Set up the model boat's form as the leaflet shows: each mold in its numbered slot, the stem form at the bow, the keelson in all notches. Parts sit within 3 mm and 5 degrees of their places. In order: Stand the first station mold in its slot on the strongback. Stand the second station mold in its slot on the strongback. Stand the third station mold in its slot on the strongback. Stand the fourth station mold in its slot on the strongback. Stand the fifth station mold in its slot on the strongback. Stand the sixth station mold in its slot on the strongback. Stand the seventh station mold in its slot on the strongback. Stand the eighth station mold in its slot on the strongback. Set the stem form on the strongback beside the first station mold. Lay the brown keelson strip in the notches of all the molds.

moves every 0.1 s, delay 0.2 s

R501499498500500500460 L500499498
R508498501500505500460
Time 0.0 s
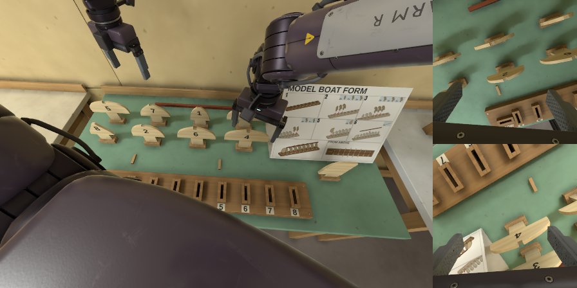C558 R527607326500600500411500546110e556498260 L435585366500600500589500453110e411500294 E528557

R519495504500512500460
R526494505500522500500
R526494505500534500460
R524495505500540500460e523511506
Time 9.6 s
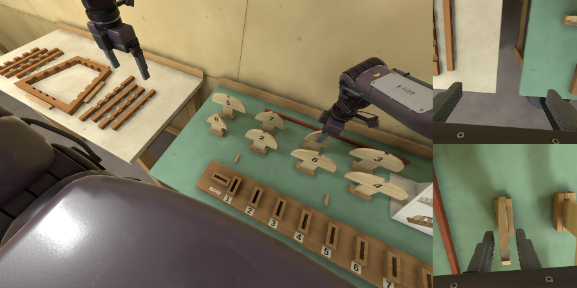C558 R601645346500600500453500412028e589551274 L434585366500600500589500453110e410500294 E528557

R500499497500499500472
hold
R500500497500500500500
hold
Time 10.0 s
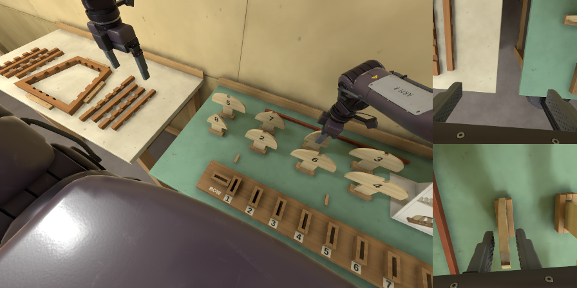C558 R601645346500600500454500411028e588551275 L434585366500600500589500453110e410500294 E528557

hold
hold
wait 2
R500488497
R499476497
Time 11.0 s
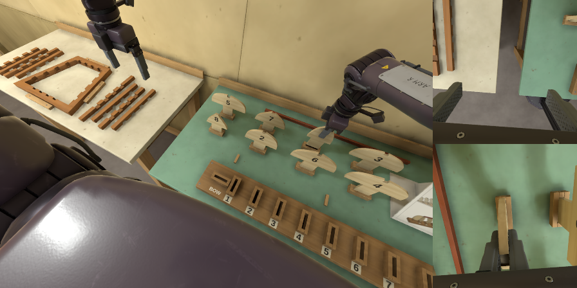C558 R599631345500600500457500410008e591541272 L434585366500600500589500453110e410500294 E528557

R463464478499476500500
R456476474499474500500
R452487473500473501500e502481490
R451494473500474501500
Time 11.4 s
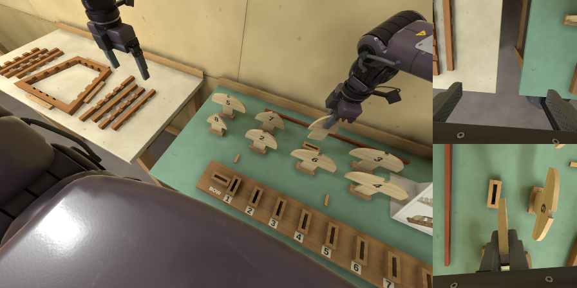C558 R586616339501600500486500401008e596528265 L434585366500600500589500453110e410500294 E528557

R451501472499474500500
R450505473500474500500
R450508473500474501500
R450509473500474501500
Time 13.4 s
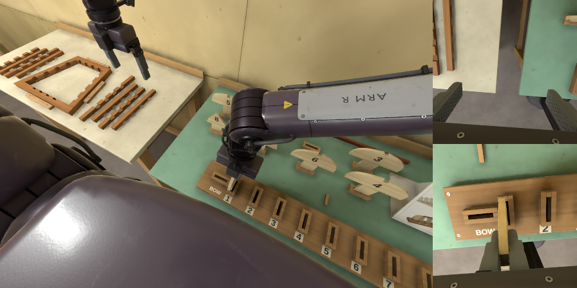C558 R515630301500600500588500452008e577527276 L435585366500600500589500453110e411500294 E528557

hold
hold
R500499498
hold
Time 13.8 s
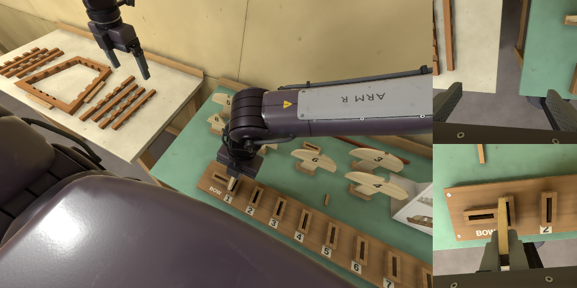C558 R515630301500600500588500452008e576527276 L435585366500600500589500453110e411500294 E528557

R501499498500499500500
R503500497
R503501497
R502502497500499500500
R502502498
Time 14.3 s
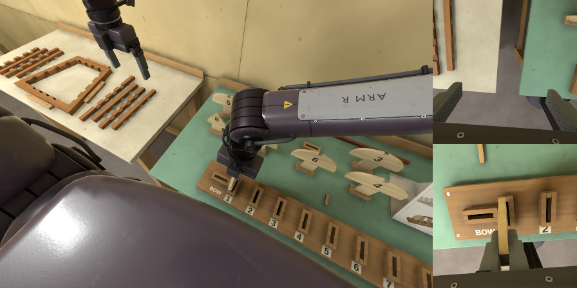C558 R515630300500600500588500453008e577527275 L435585366500600500589500453110e411500294 E528557

R501502498
R500503498
R500504498
R501505499
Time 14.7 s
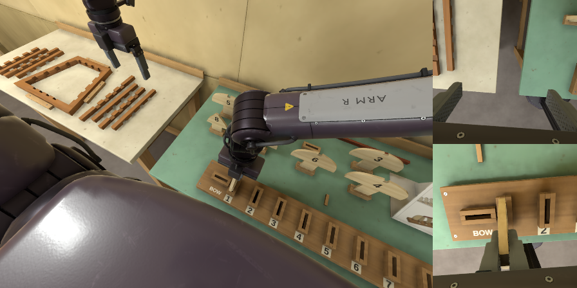C558 R516631300500600500589500454008e577527276 L435585366500600500589500453110e411500294 E528557

R501505499
R500505498
R500505498
R500505498
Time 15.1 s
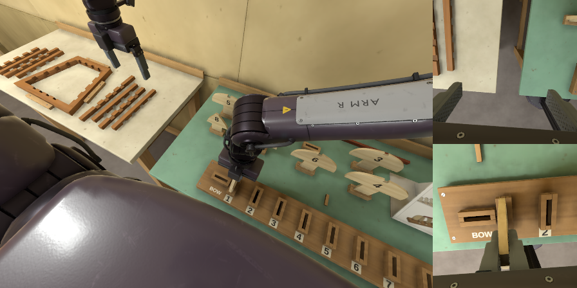C558 R516634300500600500589500454008e577529276 L435585366500600500589500453110e411500294 E528557

R500505498
R500505498
R500504498
R500504499
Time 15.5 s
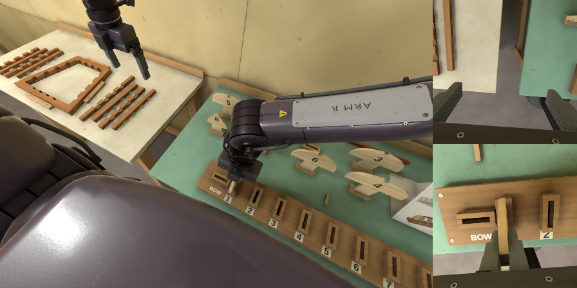C558 R516637300500600500589500454008e576530277 L435585366500600500589500453110e411500294 E528557

R500505498
R500504498
hold
hold
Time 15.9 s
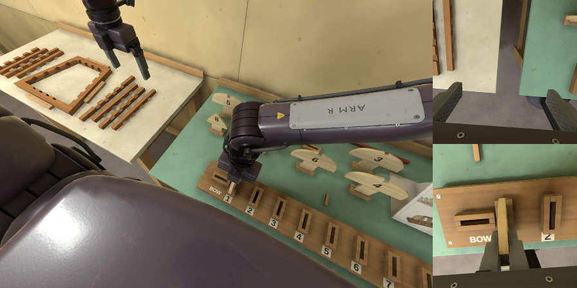C558 R516638300500600500589500454008e576531278 L435585366500600500589500453110e411500295 E528557

R501503498500500500531
hold
hold
hold
R500501499
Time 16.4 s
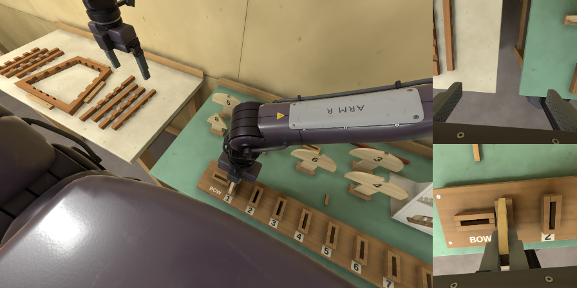C558 R516638300500600500589500454018e576531278 L435585366500600500589500453110e411500295 E528557

hold
hold
hold
hold
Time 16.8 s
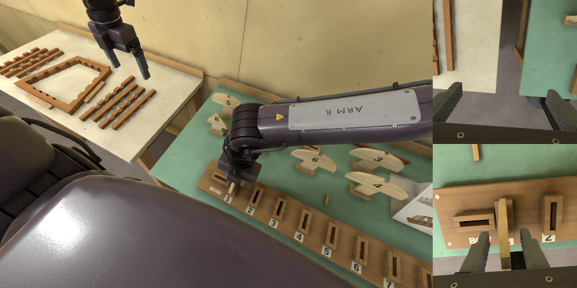C558 R516639300500600500589500454039e576532278 L435585366500600500588500453110e411500294 E528557

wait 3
R501499498
hold
R501500499
R501500499
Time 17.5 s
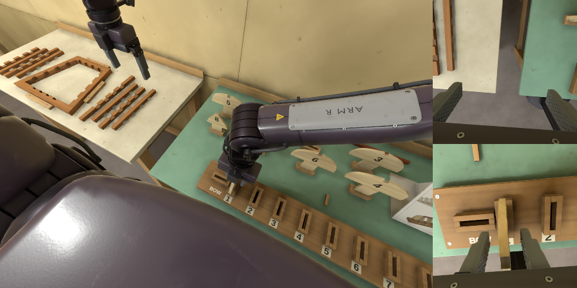C558 R516639300500600500589500454039e576532277 L435585366500600500589500453110e411500294 E528557

hold
R500497498e499495499
R500485498
R501473500500501500500
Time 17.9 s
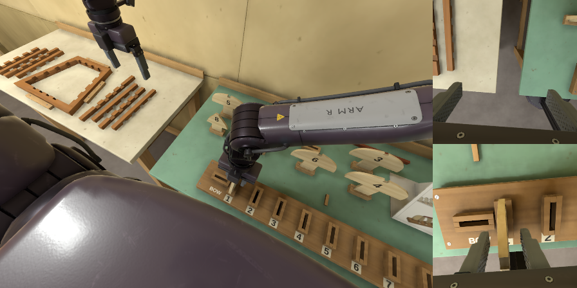C558 R516638300500600500589500454039e576531277 L435585366500600500589500453110e411500294 E528557

R505464506500504500500
R510462511500509500500
R513475517500517500500
R514490521500524500500
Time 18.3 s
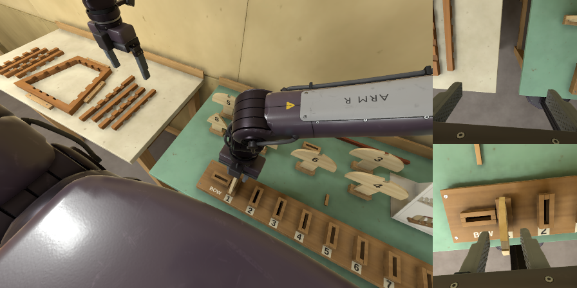C558 R517626302500600500586500450039e579523273 L435585366500600500589500453110e411500294 E528557

R515498523500527500500
R515501523500527500500
R515503522500526500500e500507503
R515503521501526500500
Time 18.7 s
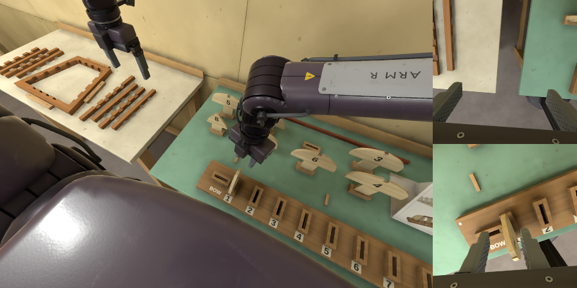C558 R523622312500600500563500422039e581526273 L435585366500600500589500453110e411500294 E528557

R515503520501526500500
R515503521500527500500
R515504522500527500500
R515505522500526500500
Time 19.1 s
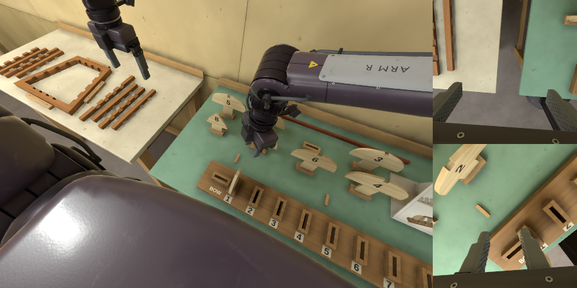C558 R531623324500600500521500402039e581530275 L435585366500600500589500453110e411500294 E528557

R515505521500526500500e490503505
R515504521501526499500e488500505
R515503522501526499500e488508507
R515503523501525500500e489512507
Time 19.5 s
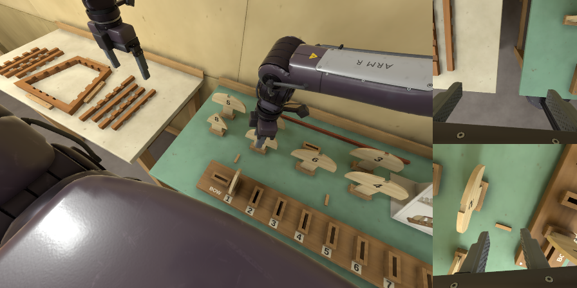C558 R536626333500600499485499401039e578532276 L435585366500600500589500453110e410500294 E528557

R515504521501517500500
R513503516500509500500
R507501508
hold
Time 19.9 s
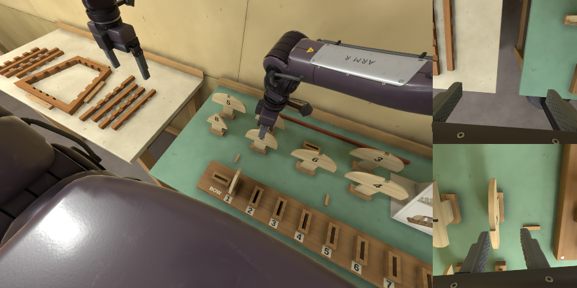C558 R543627343500600500455500411039e574536279 L435585366500600500589500453110e410500294 E528557

R500499498501500500500
hold
hold
R501510498500500500488
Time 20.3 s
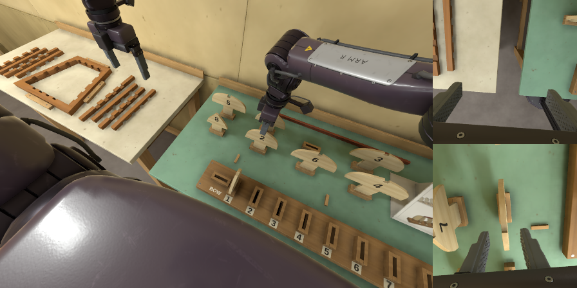C558 R544628345500600500453500412039e574537279 L435585366500600500589500453110e410500294 E528557

R501522498
R501530498
R501532499
R501527498
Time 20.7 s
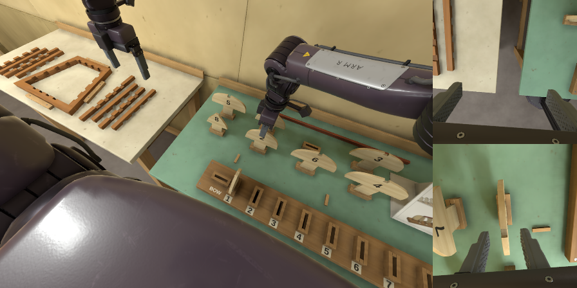C558 R544634345500600500453500412039e573542280 L435585366500600500589500453110e411500294 E528557

R500518498
R500509498
hold
hold
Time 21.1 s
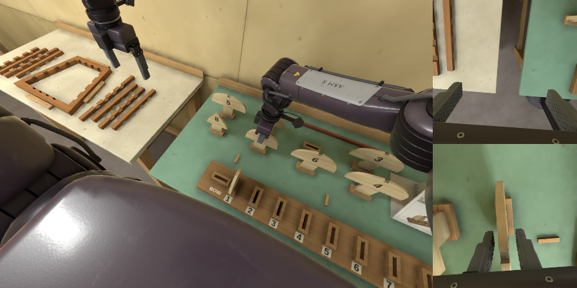C558 R544645345500600500453500412027e572547281 L435585366500600500589500453110e410500294 E528557

R501499498500499500472
R501499498
hold
hold
hold
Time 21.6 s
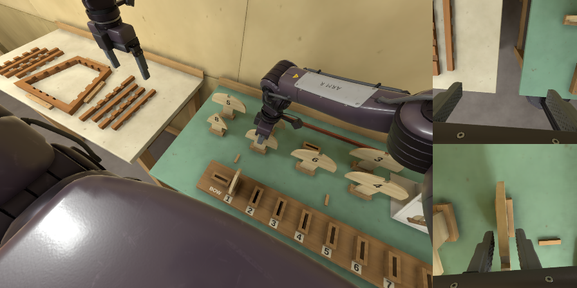C558 R544645345500600500454500411015e572547281 L435585366500600500589500453110e410500294 E528557

hold
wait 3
R500488498
R500475497
R500464495500495500500
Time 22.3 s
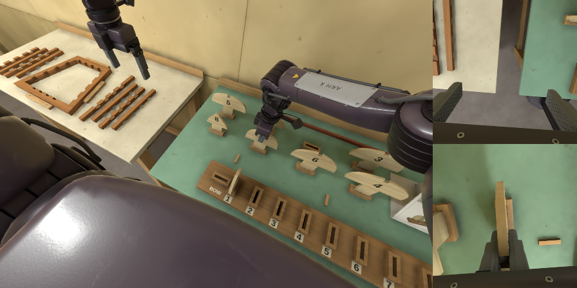C558 R544643345500600500454500411008e573546281 L435585366500600500589500453110e410500294 E528557

R499458491500488500500e504471494
R498460484500481500500e506467491
R497466478500476500500
R496474472499473500500
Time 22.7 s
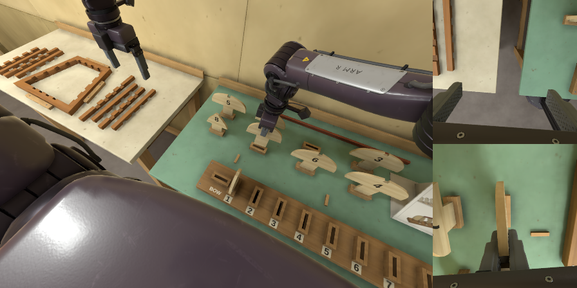C558 R543629343501600501466501406008e576534277 L435585366500600500589500453110e410500294 E528557

R495480467499473500500
R494486464500473500500
R493491462500473501500
R493496461499473500500
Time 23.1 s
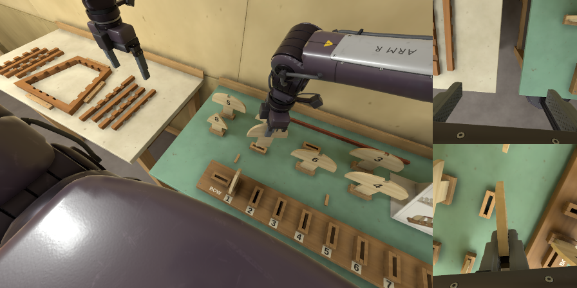C558 R541618330501600501506501400008e584523271 L435585366500600500589500453110e411500294 E528557

R493498462499473500500
R493500462499473500500e508490489
R493502462500473500500e507491490
R493506461500473500500e507494492
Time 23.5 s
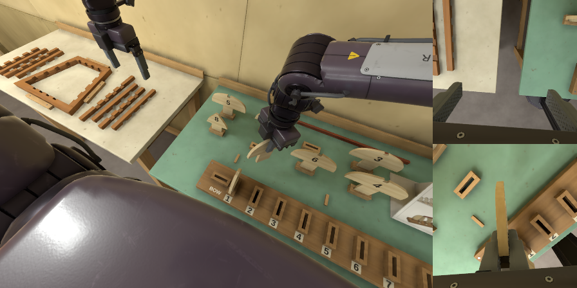C558 R538617312500600500552500414008e589519265 L435585366500600500589500453110e410500294 E528557

R493509462500474501500e505497494
R494517464500475500500
R495524469500478500500
R496525480499486500500
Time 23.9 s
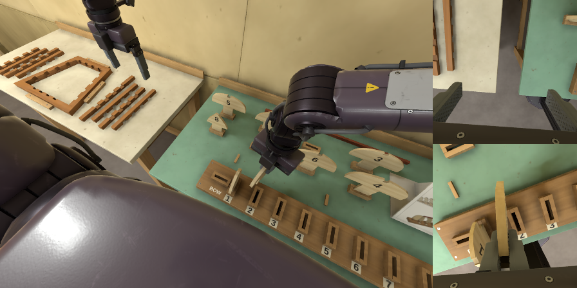C558 R535620298500600501579500438008e592517262 L435585366500600500589500453110e411500295 E528557

R499521491
R500512497500499500500
hold
hold
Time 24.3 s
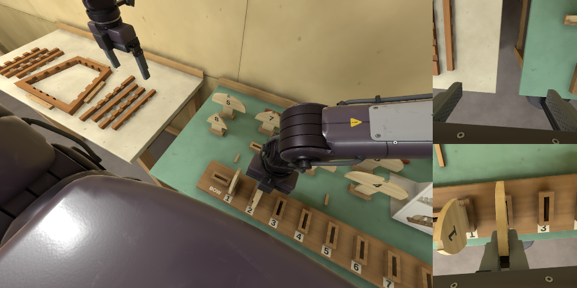C558 R534631290500600499588499453008e591521265 L435585366500600500589500453110e411500294 E528557

hold
hold
hold
R501501499
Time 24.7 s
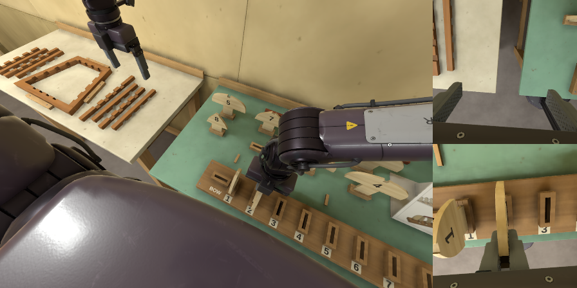C558 R534631290500600500588500453008e591521266 L435585366500600500589500453110e411500294 E528557

R502504499501500500500
R502505498
R501505498
R500505498
